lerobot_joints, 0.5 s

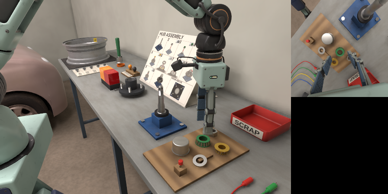R joints -12 34 -10 94 7 53 11, 554 43 89, 0 0 -100, 20 98 0, 64. Torso joints 352. Camera 301 -425 415, 16 89 -42, 98 -20 -6
{"j1.pos": -11.8, "j2.pos": 34.2, "j3.pos": -9.6, "j4.pos": 93.8, "j5.pos": 6.6, "j6.pos": 52.8, "j7.pos": 11.1, "grip.pos": 47, "t1.pos": 351.6}

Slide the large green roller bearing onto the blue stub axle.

{"j1.pos": -11.9, "j2.pos": 34.6, "j3.pos": -9.6, "j4.pos": 94.1, "j5.pos": 6.7, "j6.pos": 51.9, "j7.pos": 11.5, "grip.pos": 47, "t1.pos": 351.6}
